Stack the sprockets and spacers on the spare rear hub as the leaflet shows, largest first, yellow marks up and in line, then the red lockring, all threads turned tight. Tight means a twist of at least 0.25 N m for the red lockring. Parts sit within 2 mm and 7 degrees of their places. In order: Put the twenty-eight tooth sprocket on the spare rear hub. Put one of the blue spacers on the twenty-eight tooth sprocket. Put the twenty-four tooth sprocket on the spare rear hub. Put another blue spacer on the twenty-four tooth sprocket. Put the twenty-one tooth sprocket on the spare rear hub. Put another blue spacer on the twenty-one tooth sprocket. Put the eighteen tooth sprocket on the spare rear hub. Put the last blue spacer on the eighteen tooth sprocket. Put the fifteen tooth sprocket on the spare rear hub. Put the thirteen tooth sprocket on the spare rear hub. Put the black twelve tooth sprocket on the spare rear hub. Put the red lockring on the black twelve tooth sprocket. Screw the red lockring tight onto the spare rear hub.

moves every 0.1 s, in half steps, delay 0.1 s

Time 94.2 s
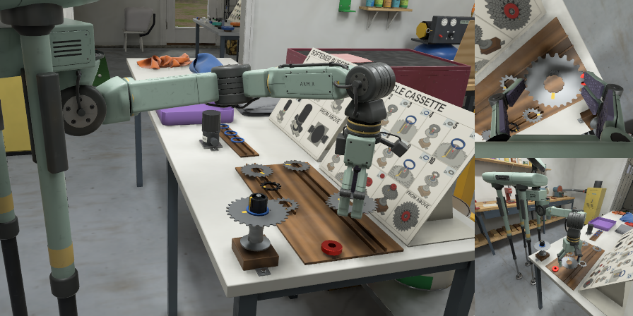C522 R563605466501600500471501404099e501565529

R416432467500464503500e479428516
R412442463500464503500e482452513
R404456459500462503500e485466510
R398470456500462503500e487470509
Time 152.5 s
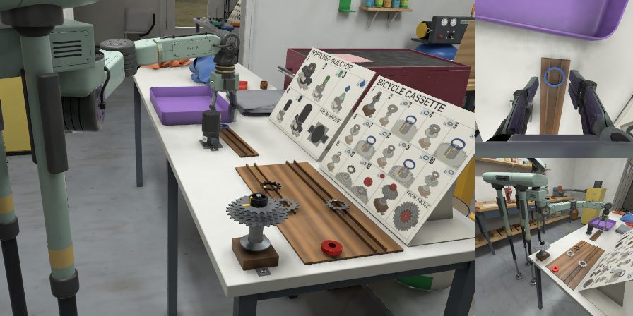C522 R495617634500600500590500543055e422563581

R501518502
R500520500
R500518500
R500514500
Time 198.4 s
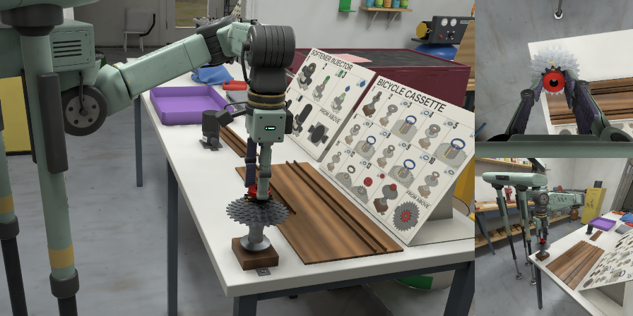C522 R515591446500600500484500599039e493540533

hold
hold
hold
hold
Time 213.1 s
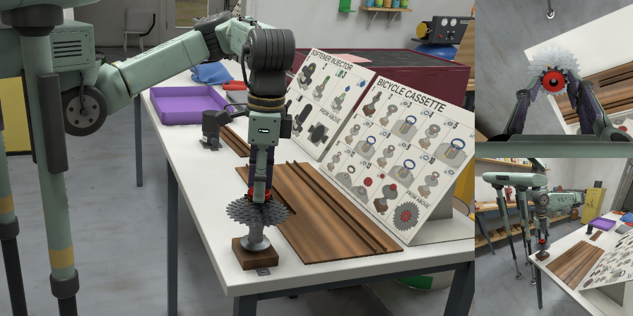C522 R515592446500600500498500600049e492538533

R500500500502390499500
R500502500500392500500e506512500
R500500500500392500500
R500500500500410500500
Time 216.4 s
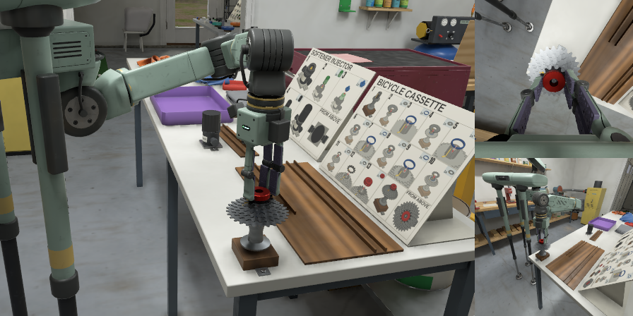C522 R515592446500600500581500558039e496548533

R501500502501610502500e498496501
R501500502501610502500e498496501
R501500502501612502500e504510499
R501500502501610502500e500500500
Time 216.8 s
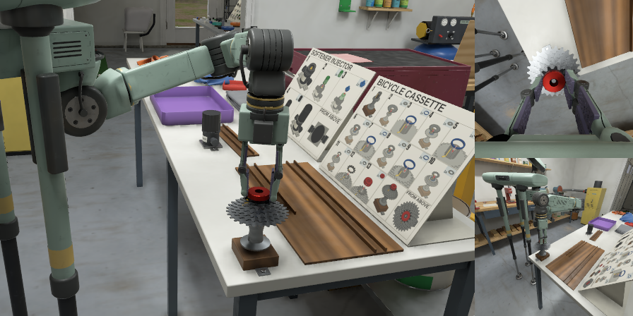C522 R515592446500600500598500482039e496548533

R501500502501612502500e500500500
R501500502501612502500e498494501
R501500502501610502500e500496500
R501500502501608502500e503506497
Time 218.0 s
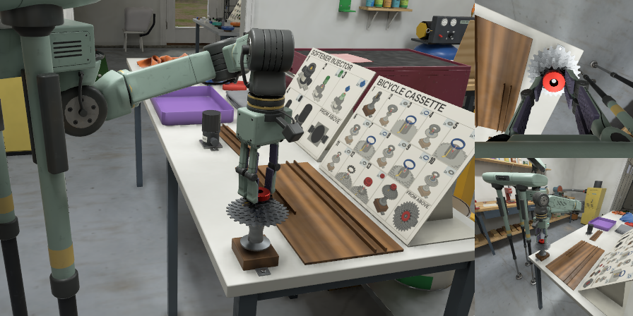C522 R515592446500600500417500445039e497551532

hold
hold
R500500500500500500510
hold
hold
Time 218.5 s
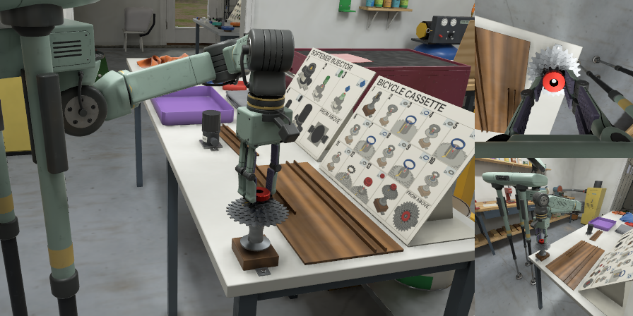C522 R515592446500600500414500449039e497552532

hold
R500500500500496500500
R500500500500476500500
R500500500500450500500e494482502
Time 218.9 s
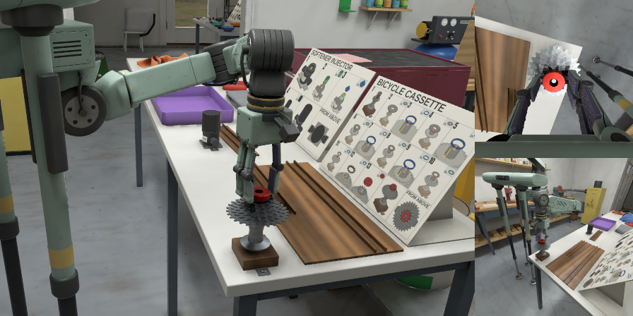C522 R515592446500600500415500448049e497552532

R500500500500422500500
R500500500500404500500e487464503
R500500500500396500500
R500498500500392500500e484460503
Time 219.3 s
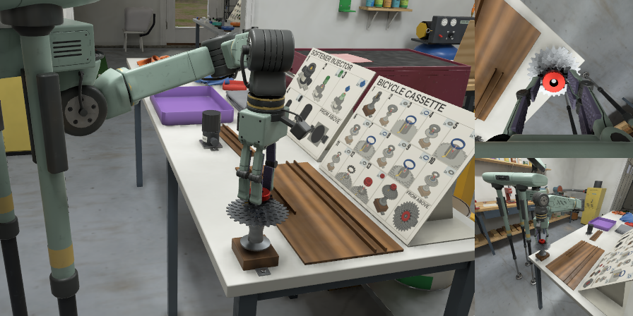C522 R515592446500600500451500413049e495547533

R500498500500392500500
R501500502500392500500
R501500502500392500500e496490501
R500500500500394500500
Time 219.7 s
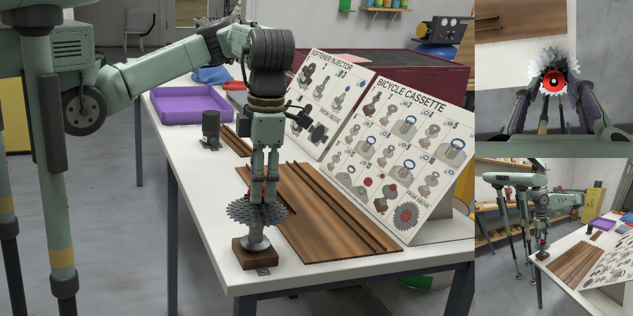C522 R515592446500600500528500404049e492540533

R499500498500392500500e502502499
R500500500502394499500
R500500500500392500500e503508500
R500500500500390500500
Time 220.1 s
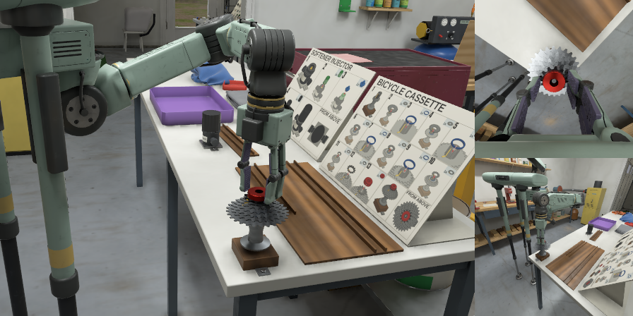C522 R515592446500600500587500450049e492539533

R500500500500392500500e502504499
R500500500502392499500e500500500
R500500500500394500500
R500500500500392500500e500500500
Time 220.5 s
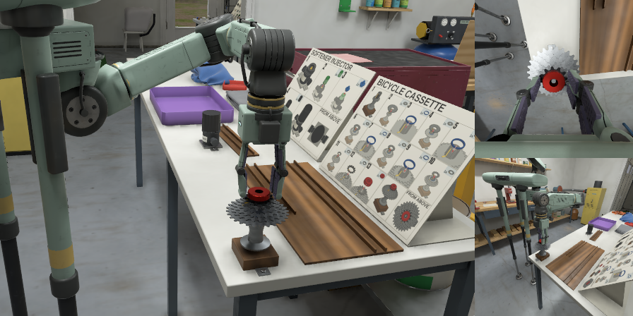C522 R515592446500600500596500527049e492539533

R500500500500392500500e501504502
R500500500500394500500e504510502
R500500500500394500500
R500500500500394500500e501504502
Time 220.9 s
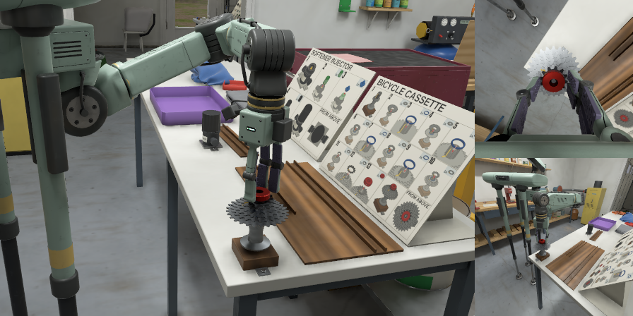C522 R515592446500600500557500582049e492539533

R500500500502392499500
R500500500500390500500e504510499
R500500500500394500500
R500500500500394500500e501504502
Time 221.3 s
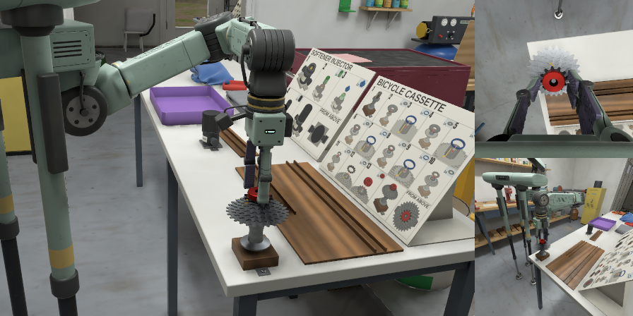C522 R515592446500600501473499596049e492539533

R500500500502392499500e500500500
R500500500499398498500
R500500500499424498500
R500500500500456500500
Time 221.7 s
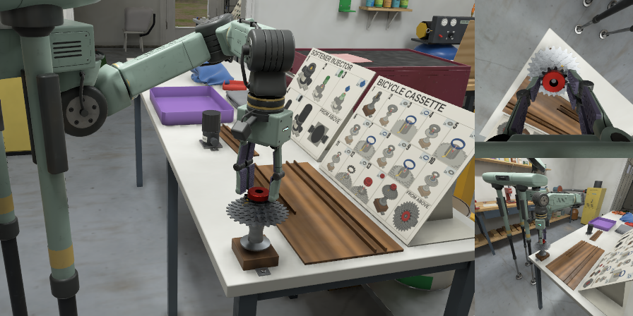C522 R515592446500600500413500550049e492538533

R500500500500482500500
R500500500
R500500500500500500500
R500500500500500500481
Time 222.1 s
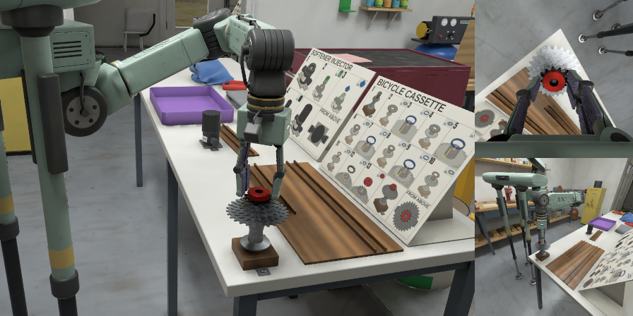C522 R515592446500600500405500532049e491536533

hold
hold
hold
hold
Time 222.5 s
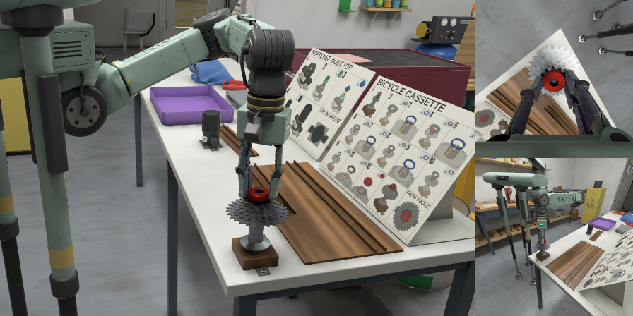C522 R515592446500600500405500532040e491536533

hold
hold
hold
R500500500500524500500
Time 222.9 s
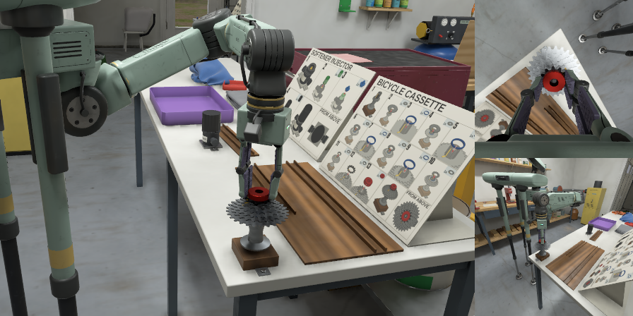C522 R515592446500600500405500532039e491536533

R500500500501552502500
R500500500501582502500e513528499
R500500500500602500500
R500500500500612500500
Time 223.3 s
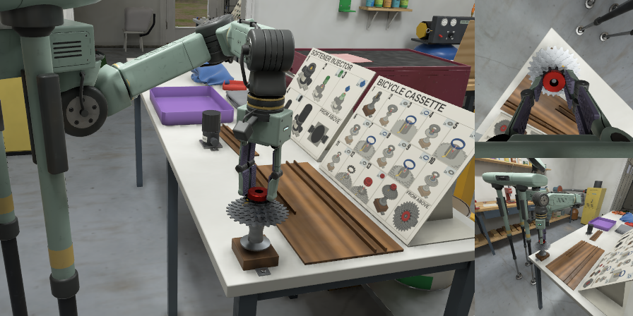C522 R515592446500600500421500561039e492540533

R500500500501614502500e516538497
R500500500501612502500
R500500500501610502500e503504500
R498500501501614502500e500498500
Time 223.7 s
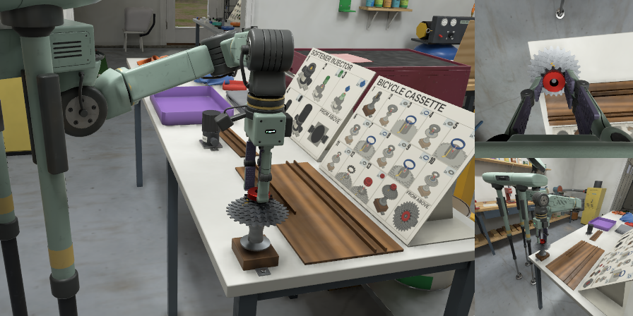C522 R515592446500600500490500599039e496548533

R498500501500612500500e502504499
R500500500500614500500e500500500
R500500500500612500500e502502499
R501500502500612500500e497492500
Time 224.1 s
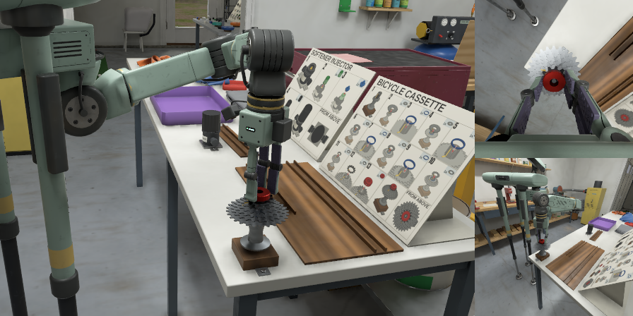C522 R515592446500600500566500575039e496548533

R501500502500614500500e499496498
R501500502500612500500e498498501
R501500502500612500500e498498501
R501500502500612500500
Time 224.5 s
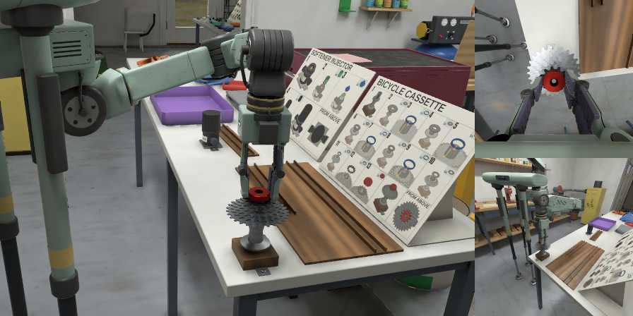C522 R515592446500600500600500503039e496548533

R501500502500612500500e500498497
R501500502500612500500e499494498
R500500500500610500500e497492500
R501500502500602500500e499494498
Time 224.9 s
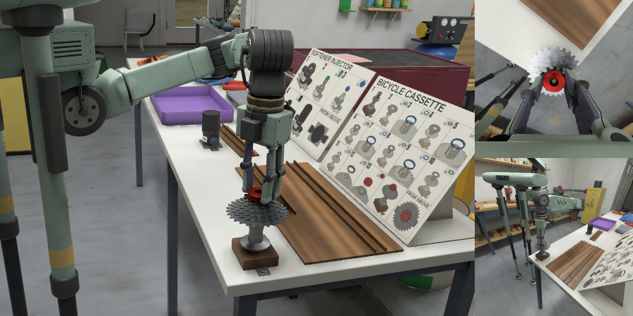C522 R515592446500600500571500430039e496548533

R500500500500590500500
R499500498500586500500e504512499
R497500500500582500500e497492500
R497500500500578500500e497490500
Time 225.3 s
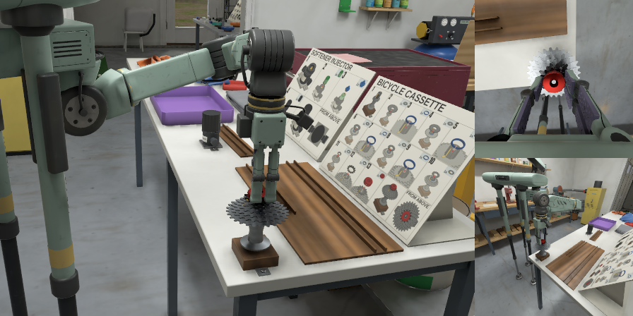C522 R515592446500600500511500401039e496549533

R497500500501574502500
R497500500501568502500e503506497
R500500500500562500500e494486502
R500500500500546500500
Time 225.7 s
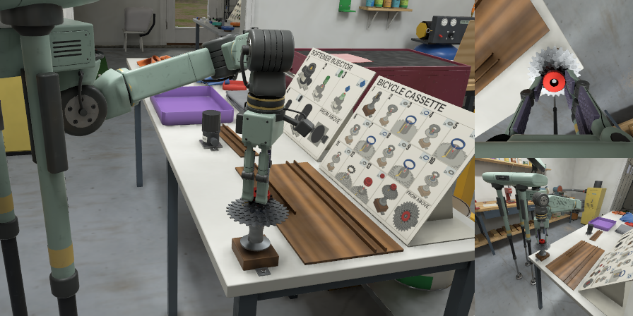C522 R515592446500600500460500408039e496549533

R498500501500528500500e498496501
R498500501500514500500
hold
hold
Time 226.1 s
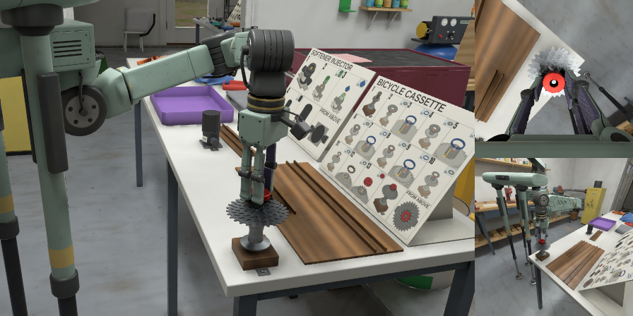C522 R515592446500600500441500419039e495547533

R498500501501502502511
hold
hold
hold
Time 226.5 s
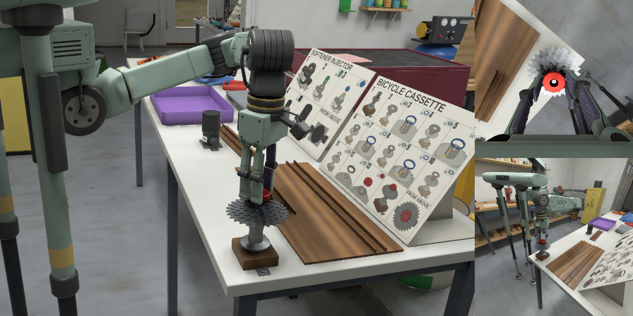C522 R515592446500600500440500420045e495547533

R500498500500500500540
R500490500500500500540
R500476500500500500540
R500454500500500500540
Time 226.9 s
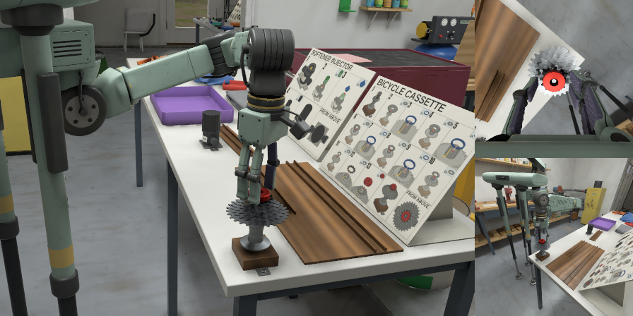C522 R515591446500600500440500420060e495547533

R500436500e492466491
R500428500e491462489
R500430500e491464489
R500444500
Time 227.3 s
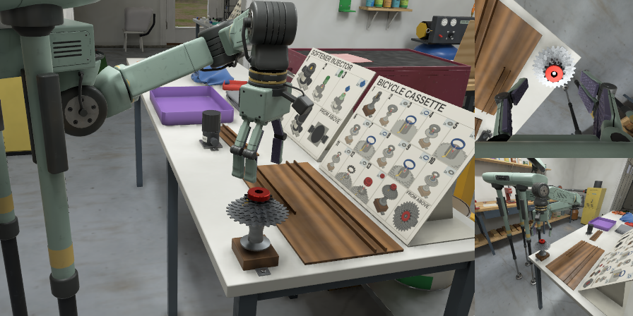C522 R515579446500600500440500420095e494541531

R500464500
R500484500
R500496500
hold
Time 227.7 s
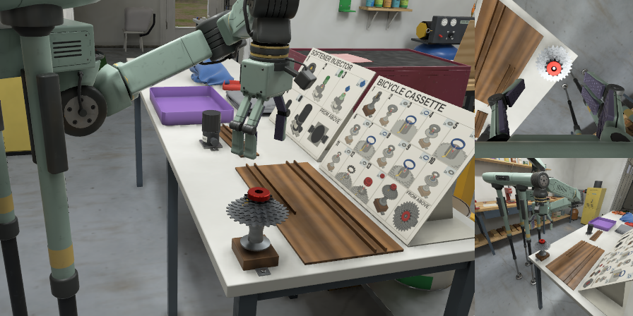C522 R515571446500600500440500420100e493537529

hold
hold
hold
hold
